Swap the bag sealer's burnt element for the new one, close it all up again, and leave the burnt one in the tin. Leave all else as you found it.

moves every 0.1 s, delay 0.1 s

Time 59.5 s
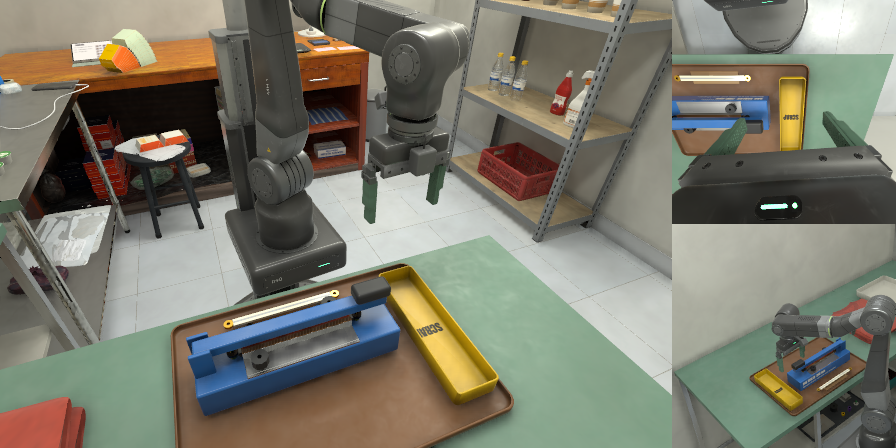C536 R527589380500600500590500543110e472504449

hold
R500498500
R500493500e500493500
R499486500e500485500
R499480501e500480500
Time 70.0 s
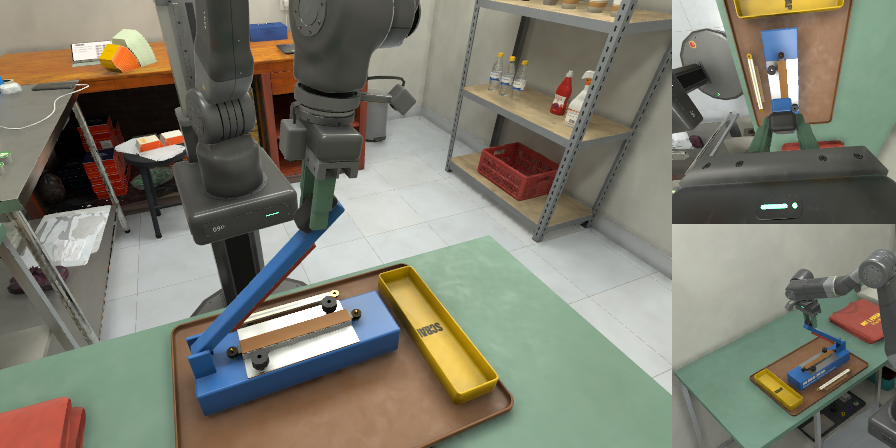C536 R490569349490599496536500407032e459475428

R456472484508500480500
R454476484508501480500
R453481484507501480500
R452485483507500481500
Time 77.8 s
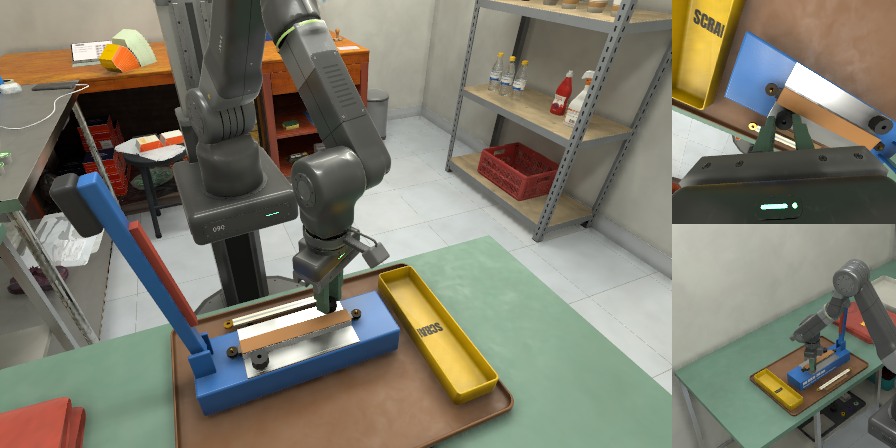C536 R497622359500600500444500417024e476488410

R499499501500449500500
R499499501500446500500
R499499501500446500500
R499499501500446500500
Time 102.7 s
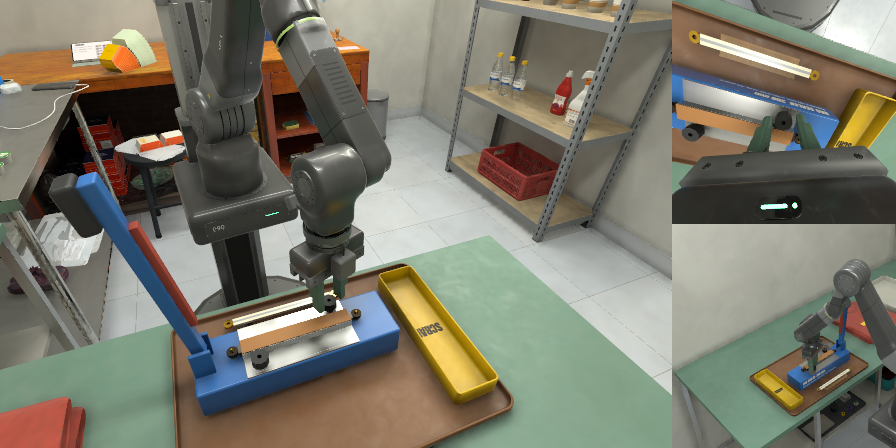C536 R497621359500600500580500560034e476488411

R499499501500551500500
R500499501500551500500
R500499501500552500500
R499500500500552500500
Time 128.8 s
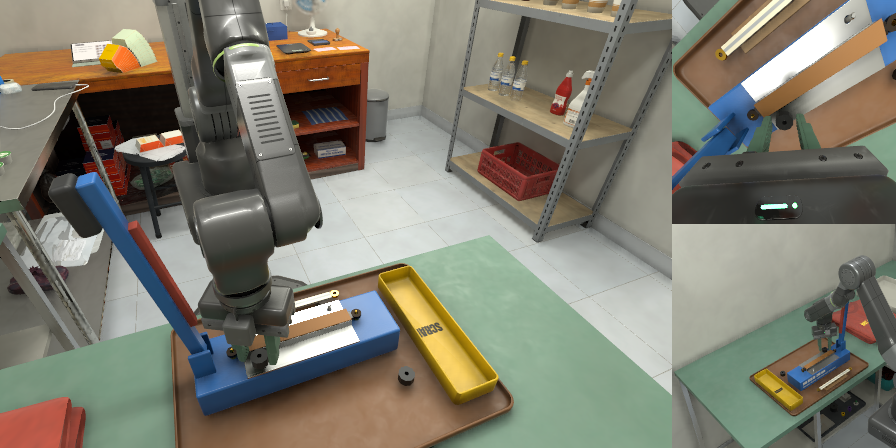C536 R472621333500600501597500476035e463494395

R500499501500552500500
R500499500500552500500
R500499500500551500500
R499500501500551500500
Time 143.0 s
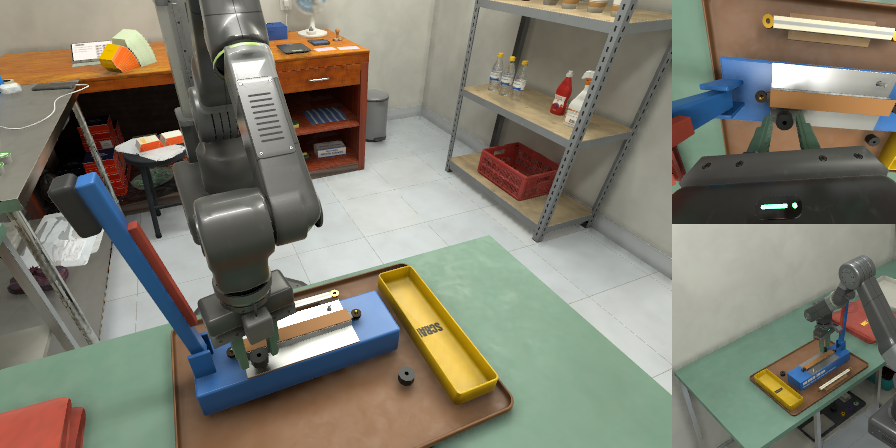C536 R471621333500600500591500542034e463493395

R500499501500551500500
R500499501500551500500
R500499501500551500500
R500499500500552500500
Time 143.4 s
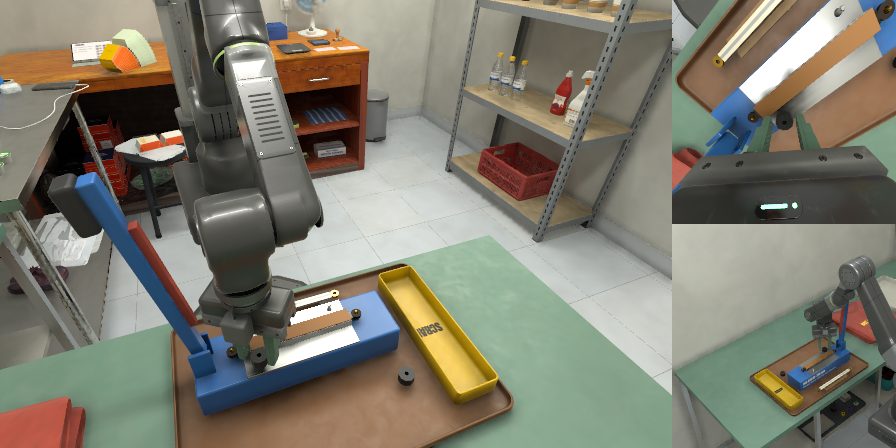C536 R472621333500600501594500467034e463493395

R500499500499552500500
R500500501499551500500
R500500501500551500500
R499499501500551500500
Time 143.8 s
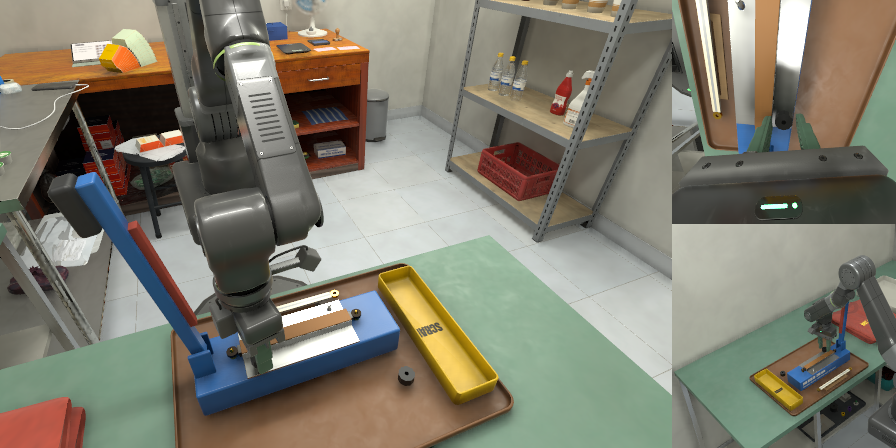C536 R472621333500600500545500411034e463493395

R499499501500551500500
R500499501500551500500
R500499501500552500500
R500499501499552500500
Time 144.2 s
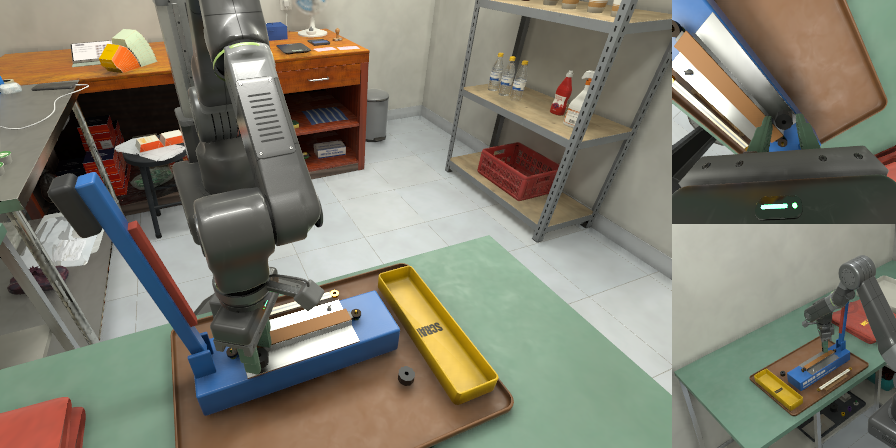C536 R472621333500600500470500405034e463493395

R500499501499548500500
R500500501500530500500
hold
hold
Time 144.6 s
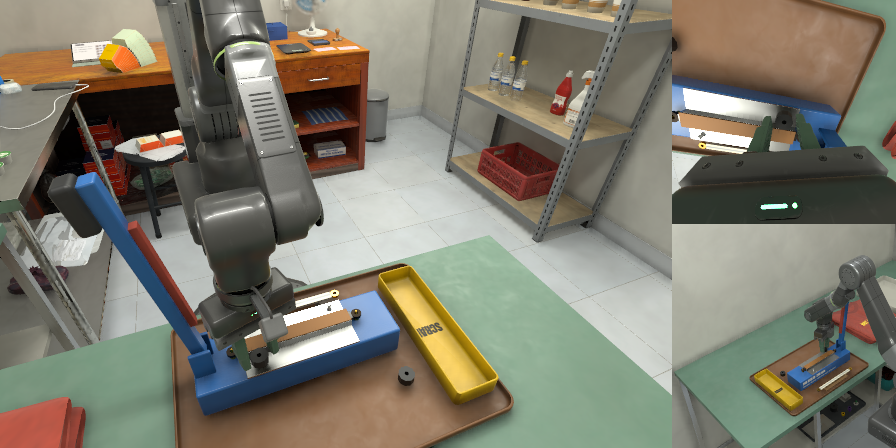C536 R472621333500600500419500442034e463493395

hold
R499499501500498500486
R499499501500493500500
R500499501500476500500
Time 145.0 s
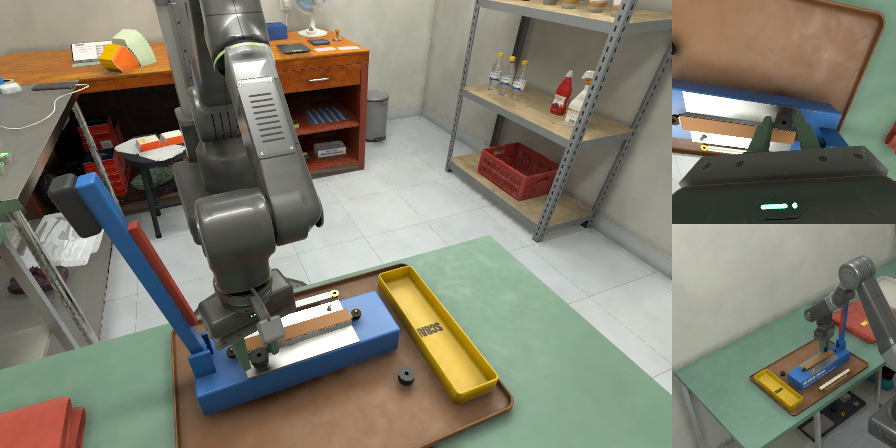C536 R472621333500600500419500442034e463493395

R500499501499459500500
R500499500500451500500
R500499500500449500500
R500499501500448500493
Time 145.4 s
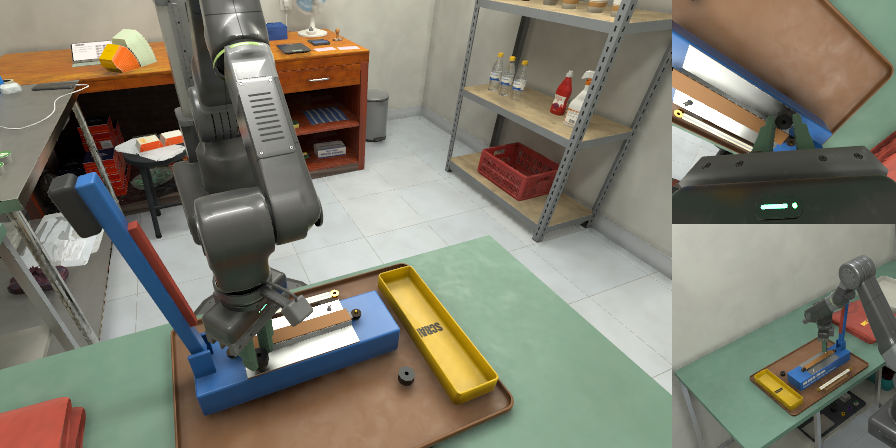C536 R471621333500600500458500409025e463493395

R500499501500448499504
R500499501500449499500
R500499501500449500500
R500499501500449500500
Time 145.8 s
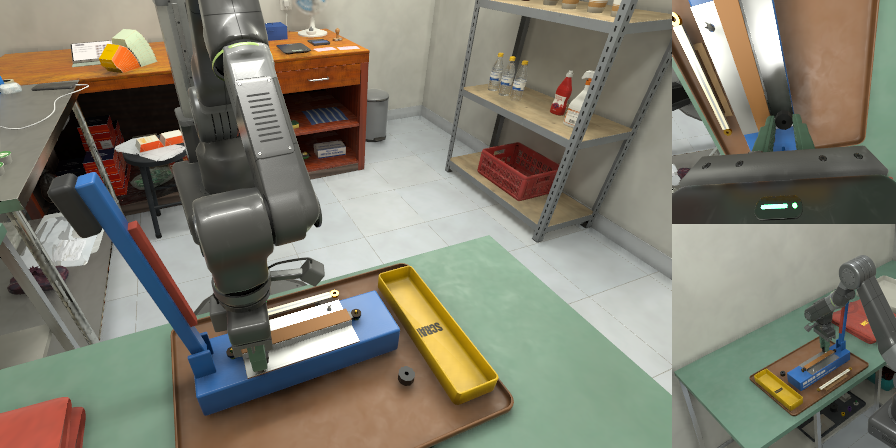C536 R471621333501600500534500406025e463493395

R500499501500448500500
R500499501500448500500
R500499502500449500500
R500499502500449500500
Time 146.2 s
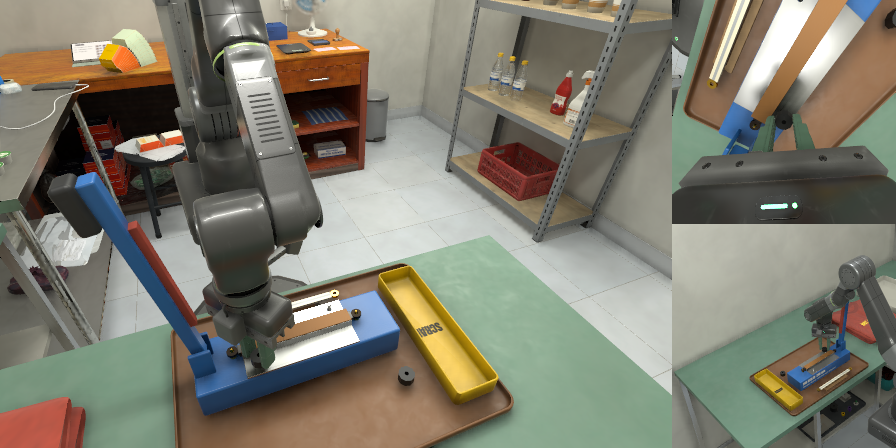C536 R472621333500600500590500456025e463493395

R500500502500449500500
R499500502500449500500
R499500502500448500500
R499500502500448500500
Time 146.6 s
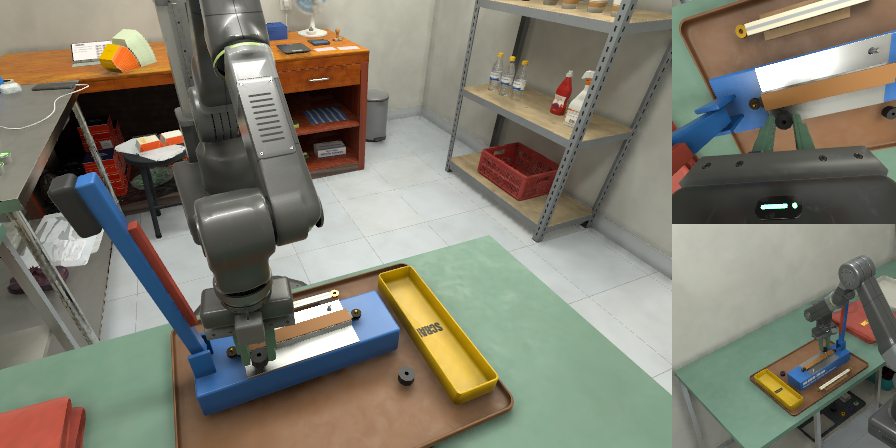C536 R472621333500600500595500531025e463493395

R499500502500452500500
R499500502500470500500
hold
hold
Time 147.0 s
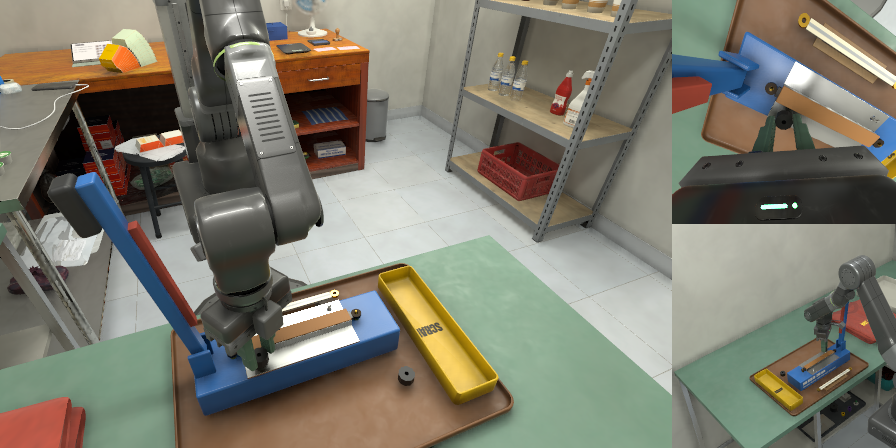C536 R472621333500600500558500582025e463493395

hold
R499500501500502501510
R499500501500507501509
R499500501500524500500
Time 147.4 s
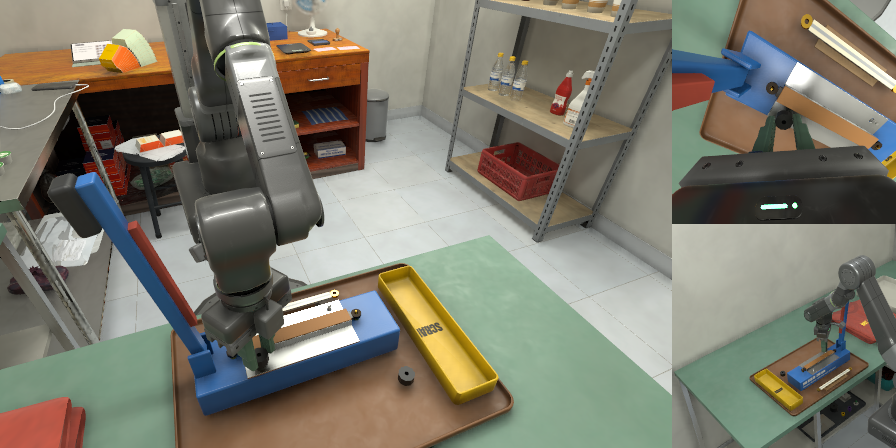C536 R472621333500600500558500581025e463493395

R499499501500542500500
R500499501500550500500
R500499501500551500500
R500500501500551500500
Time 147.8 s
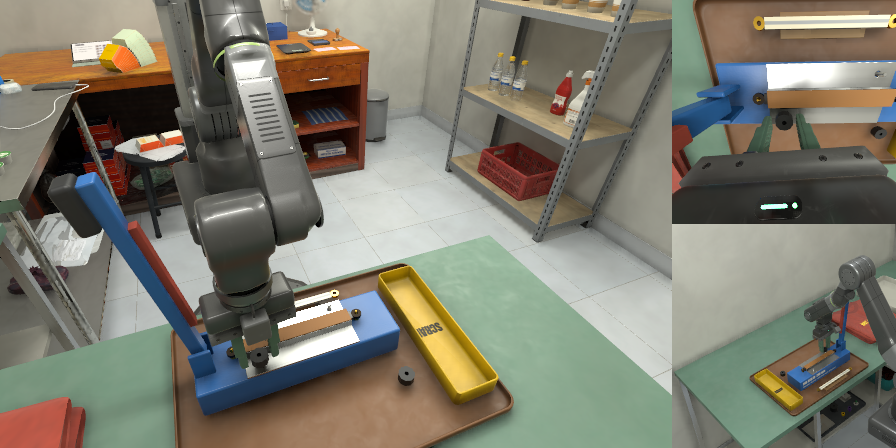C536 R472621333500600500594500533034e463493395

R500499501500551500500
R500499501500551500500
R500499501500552500500
R499500500500552500500
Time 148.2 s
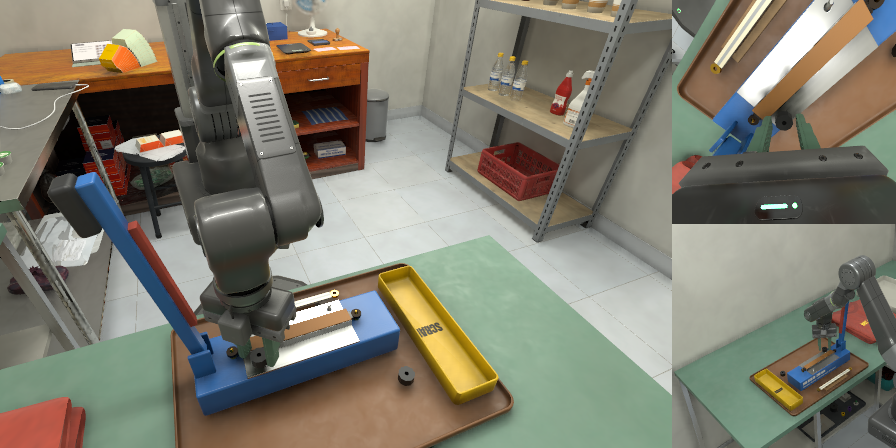C536 R472621334500600501591500458034e463493395

R499499500499551500500
R500499501499551500500
R500499501500551500500
R500500501500551500500
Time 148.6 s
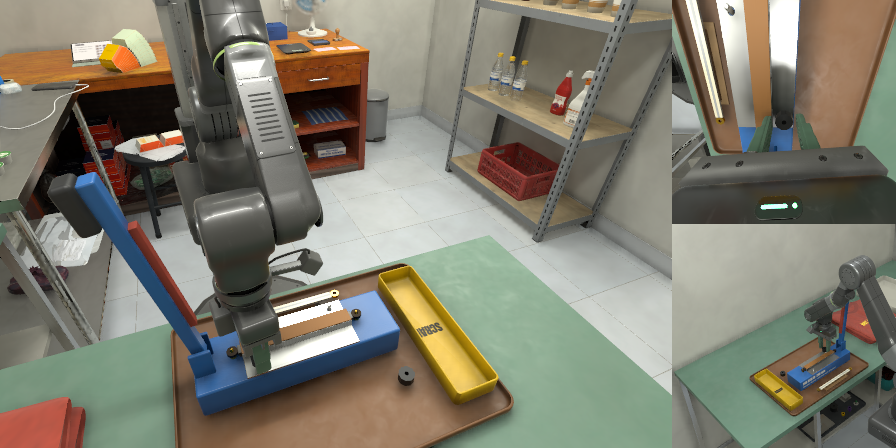C536 R472621333500600500536500407034e463493395

R500500501500551500500
R500499501500552500500
R499499501500552500500
R499499501499551500500
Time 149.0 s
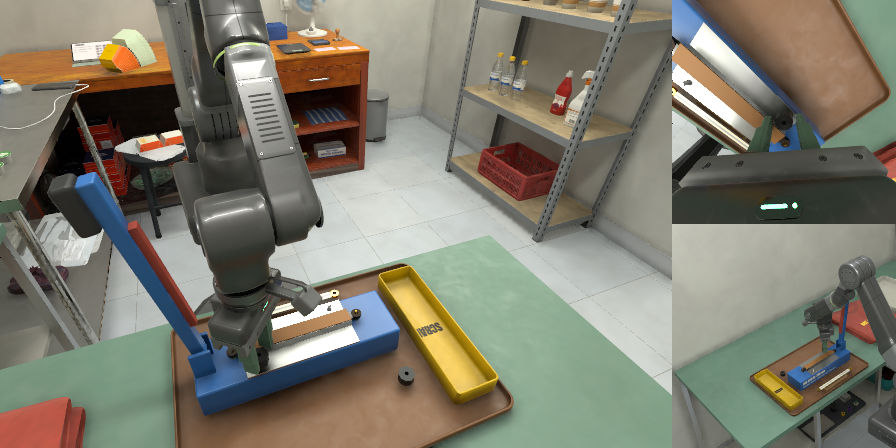C536 R472621333500600500460500408034e463493395

R500499501499547500500
R500499501500530500500
R500500501500511500500
hold
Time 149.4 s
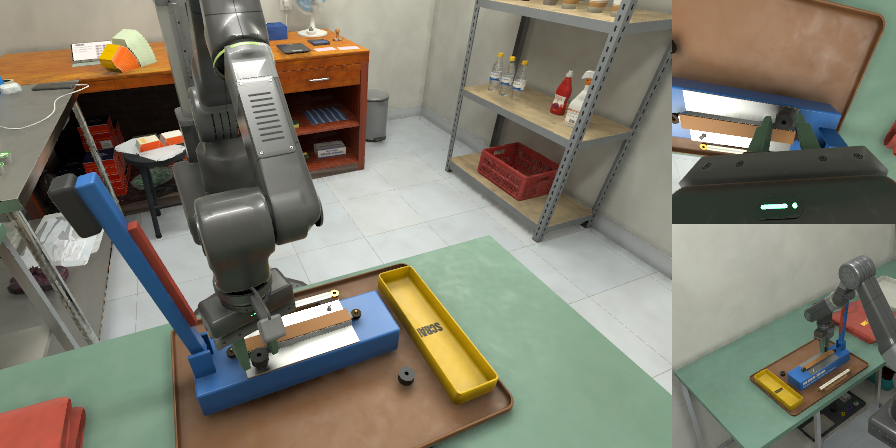C536 R471621333500600500418500443034e463493395

R500499501
R500499501500499500486
R500499501500498500500
R500499501500494500500
R499499501500476500500
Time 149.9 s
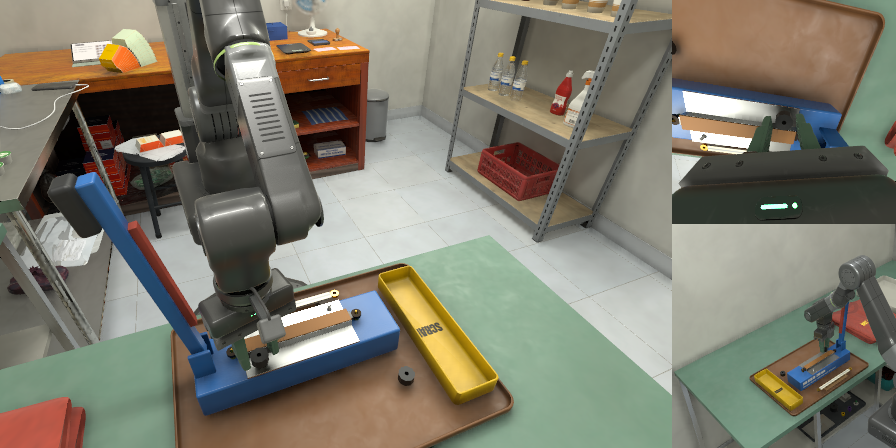C536 R472621333500600500419500442034e463493395

R499499501500458500500
R500499501500450500500
R500499501500449500500
R500498501500448500495
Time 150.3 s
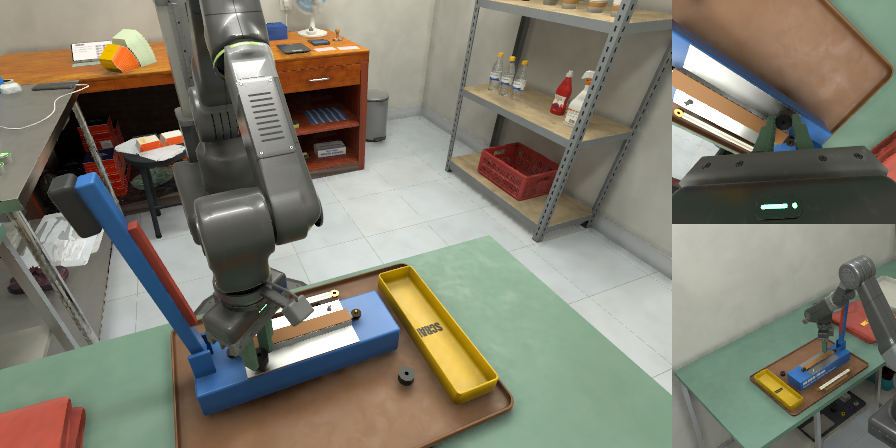C536 R472621333500600500459500409024e463493395

R500498501500448500500
R500498501500448500500
R500498501500448500500
R500498501500448500500
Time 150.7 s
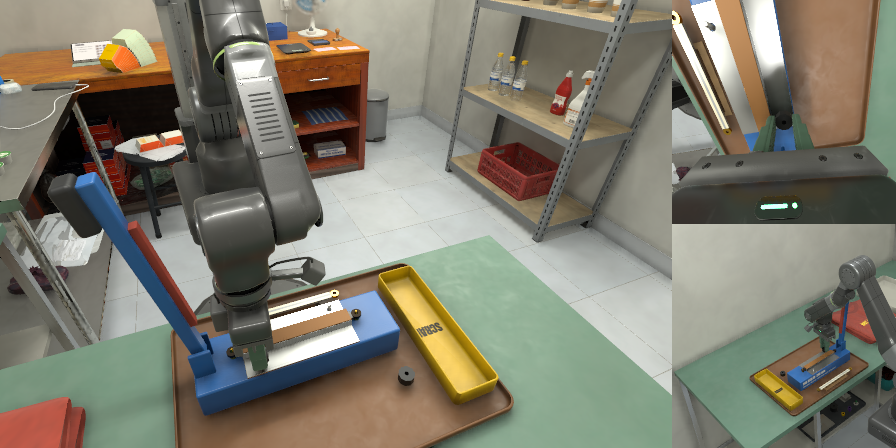C536 R472621333500600500535500406024e463493395

R500497501500448500500
R500497501500448500500
R500497501500448500500
R500497501500448500500
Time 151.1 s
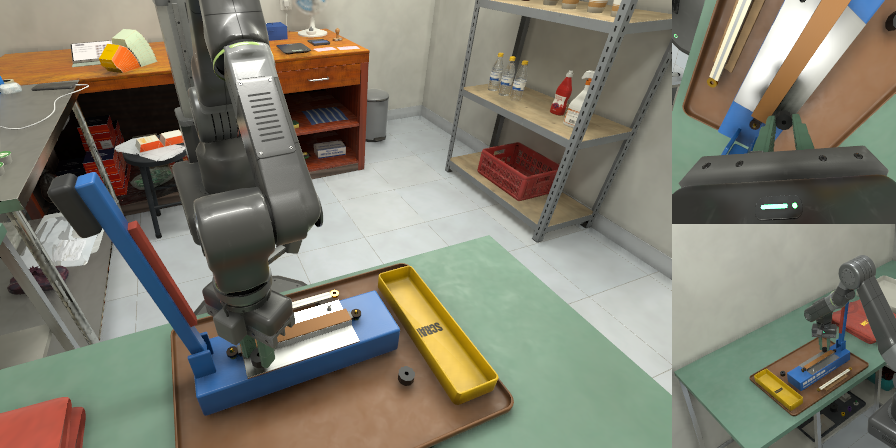C536 R472621333500600500591500458024e463493395

R500496501500448500500
R499496501500448500500
R499498501500448500500
R500500501500448500500
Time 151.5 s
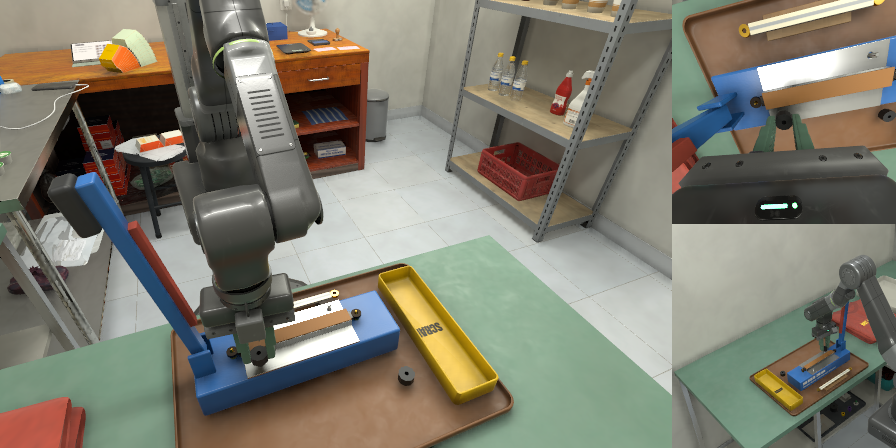C536 R472620333500600500594500534024e463493395

R500500501500452500500
R500499501500470500500
hold
hold
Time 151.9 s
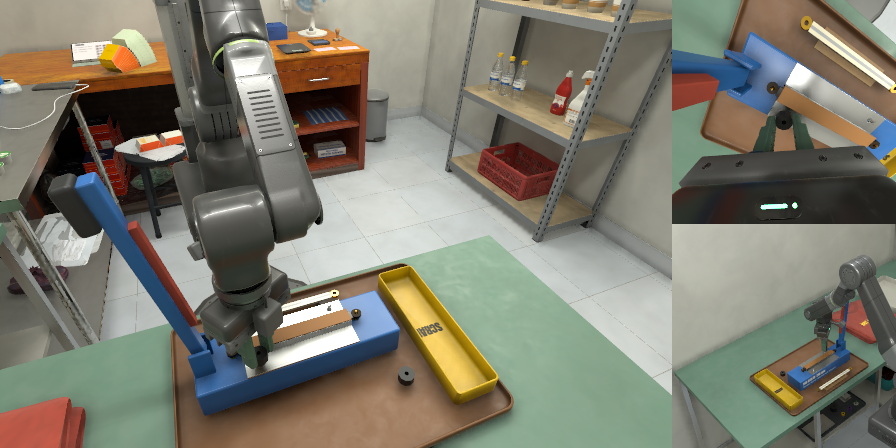C536 R472620333500600500555500584024e463493395

hold
R500492501
R502485501500502500500
R512486499500508500500
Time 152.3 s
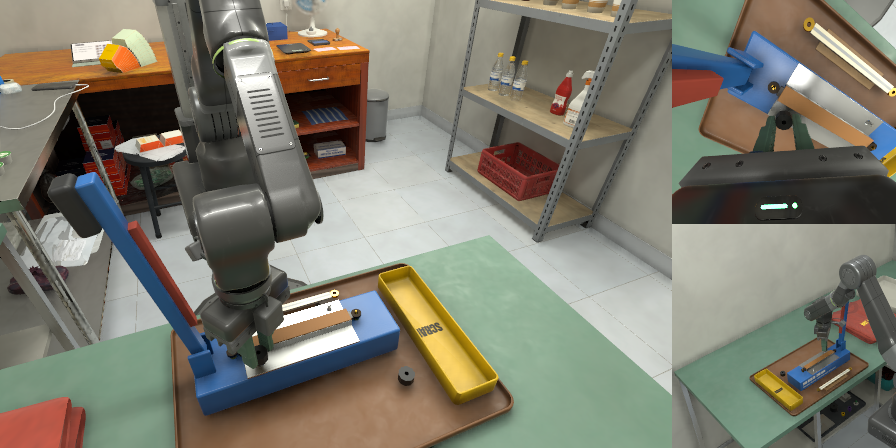C536 R472619333500600500554500584024e463492396

R523491496500516500500
R536495493500524500500
R545498491500530500500
R549500491500533500500
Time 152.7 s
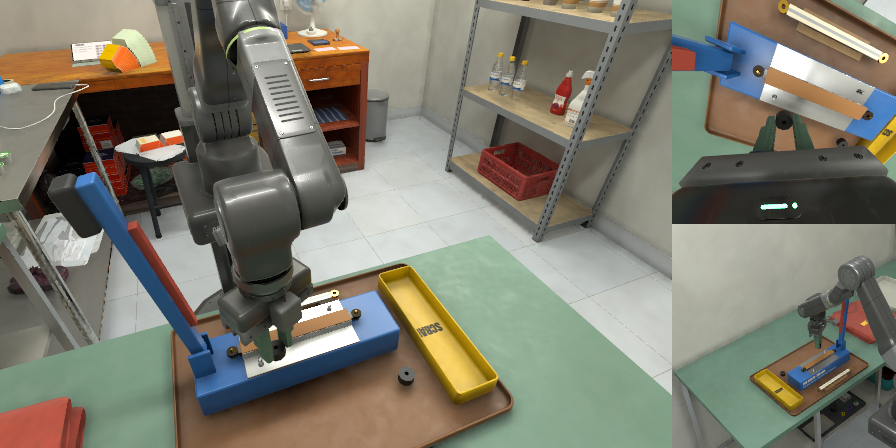C536 R481614331500600500572500570024e467493397

R550500491500535500500
R550499491500535500500
R550500490499534499500
R548502490499533499500
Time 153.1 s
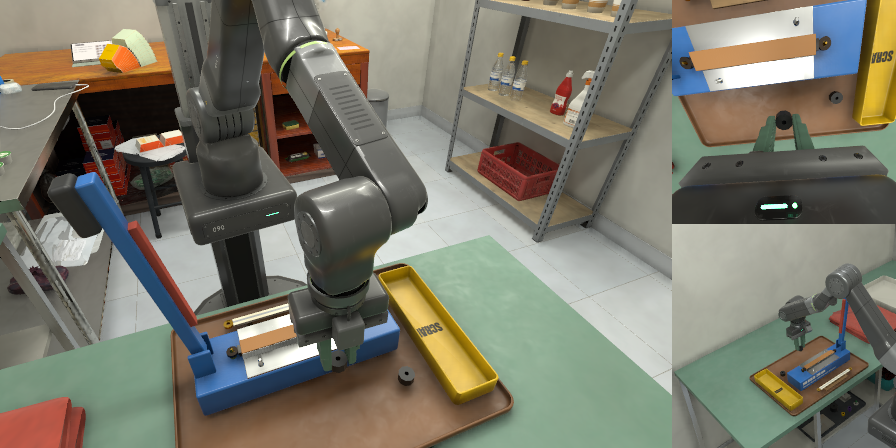C536 R503614327499600501597501526024e478499395

R543507492500530499500
R530520495500522500500
R516532497500513500500
R506538499
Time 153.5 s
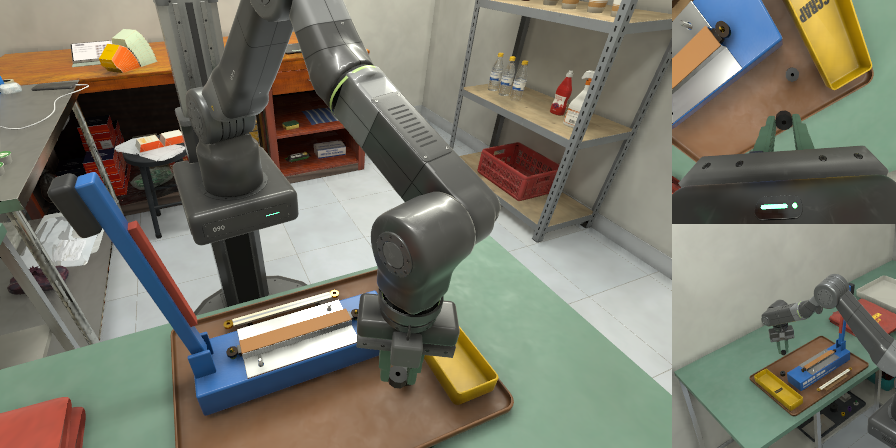C536 R521619323499600501599501484024e488509392

R501538500499501499500
R499531501
R499521501
R499509501
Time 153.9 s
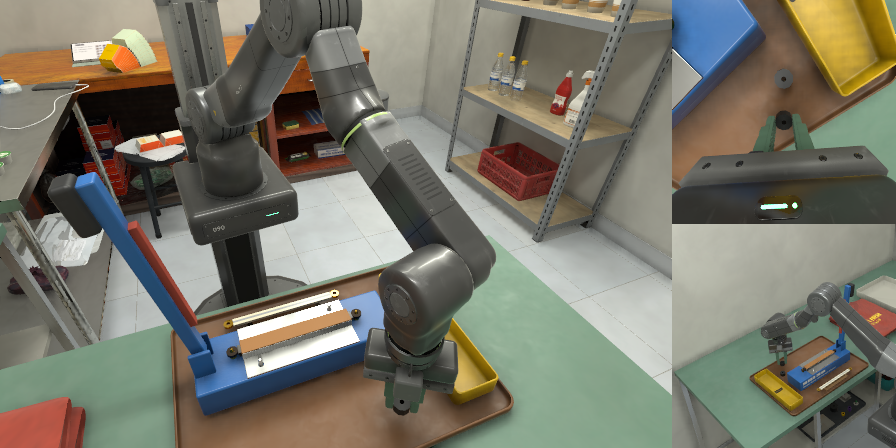C536 R523635322500600500598500479024e492518388

R499502501
hold
R499499500
R499499500500500500517
hold
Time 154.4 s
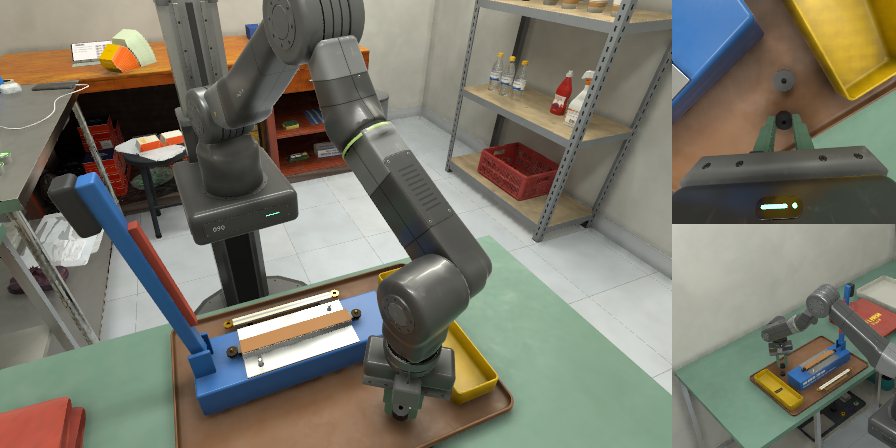C536 R523637322500600500598500479024e493519387

hold
hold
hold
hold
R499487501
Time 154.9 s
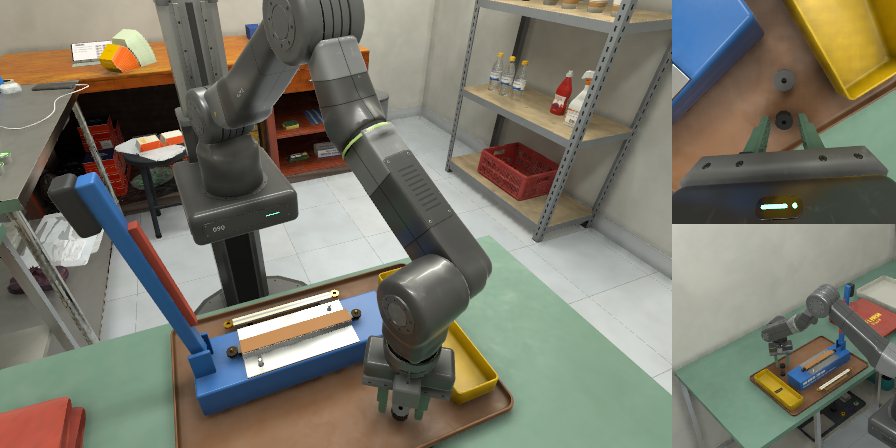C536 R523637322500600500598500479041e493519387

R499473501
R499460501500501500500
R496455503500503500500
R487458508500509500500
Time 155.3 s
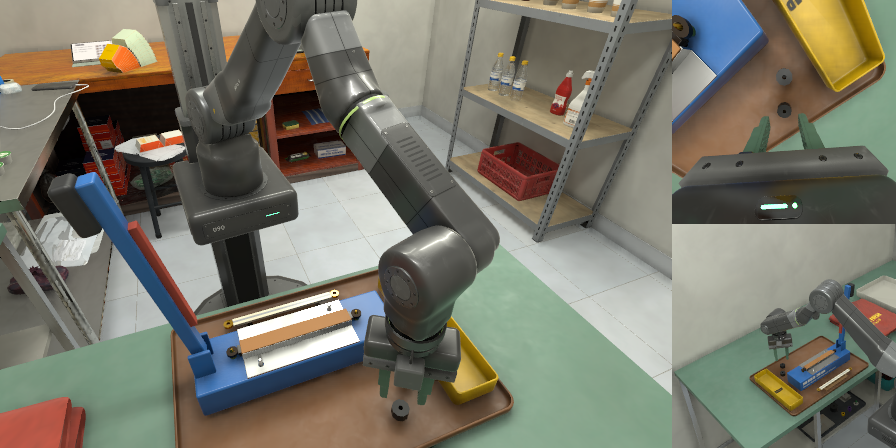C536 R522625322500600500597500478041e490513390

R476468515500517500500
R465482522500525500500
R457492526501531500500
R453497528501534500500
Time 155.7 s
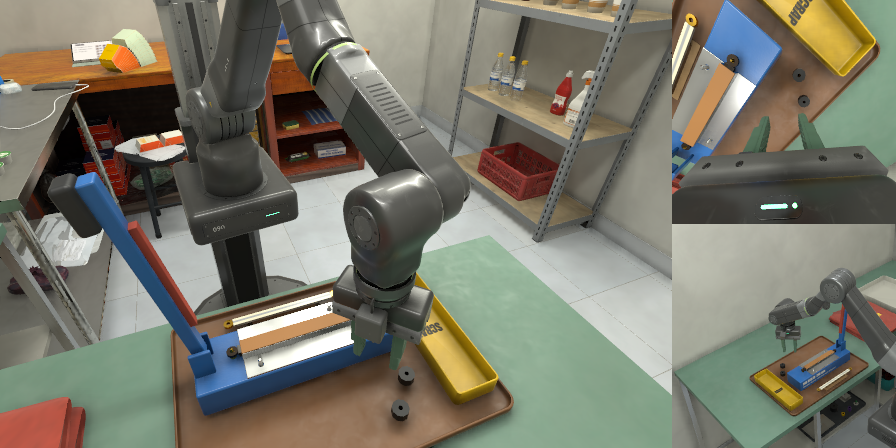C536 R511614330500600500587500450041e482501397

R453498528500534500500
R455498528500533500500
R459499526500530500500
R469504520500522501500
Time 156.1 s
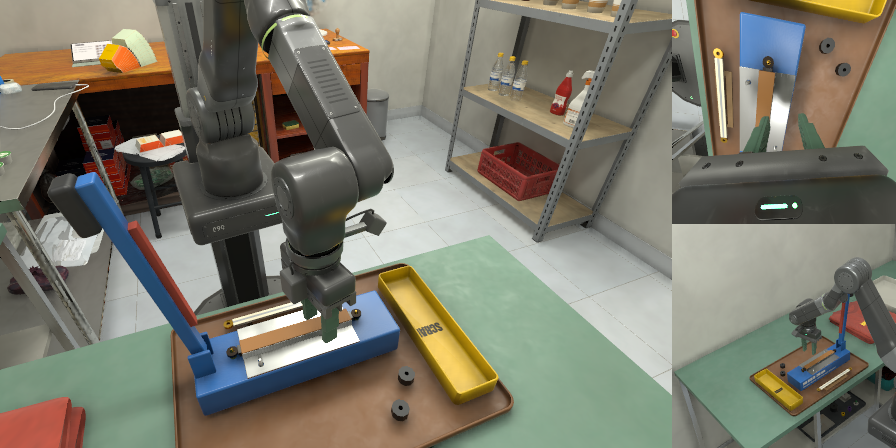C536 R491613342501600500552500415041e472490404

R480507513500514501500
R491505506500507500500
R497501502
hold
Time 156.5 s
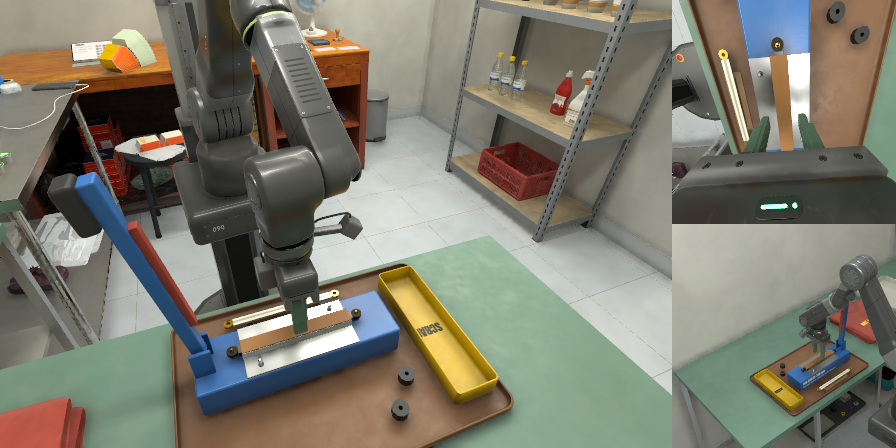C536 R484615346501600500535499406041e468487406

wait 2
R500510501
R499520501
R499522500500501500500
R499517500
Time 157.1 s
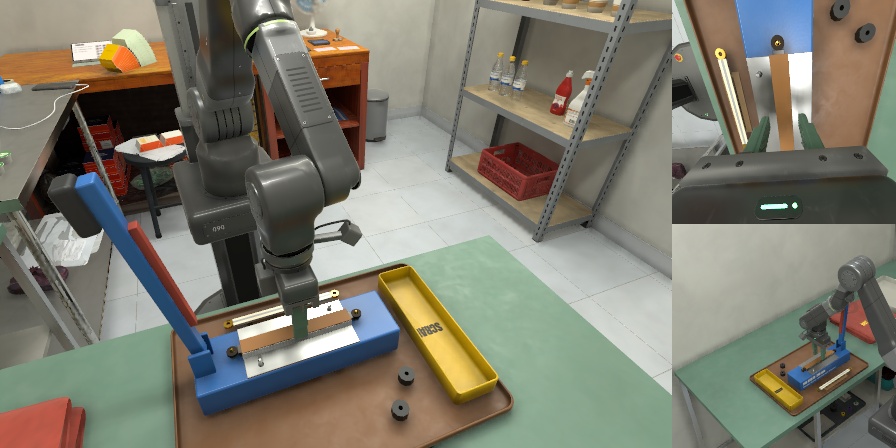C536 R484620346500600500535500406041e469489404

R499509501500500500500
hold
hold
R500499501500500500480
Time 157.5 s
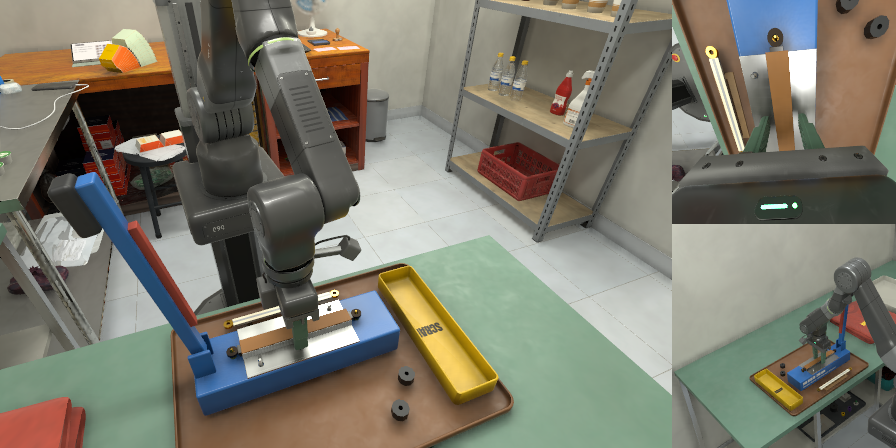C536 R484624346500600500535500406041e471492401

hold
hold
hold
hold
hold
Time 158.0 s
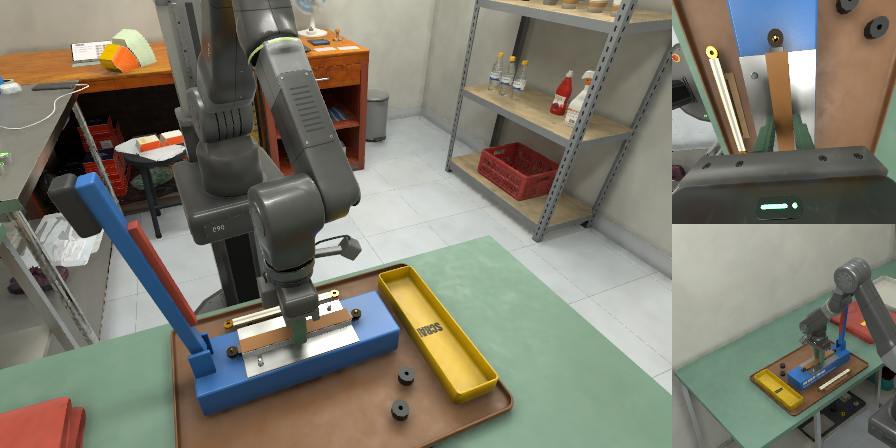C536 R484624346500600500535500406025e471492401

hold
R499500501500500500495
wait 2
R500493500
R500485500
R500479497
R500478491
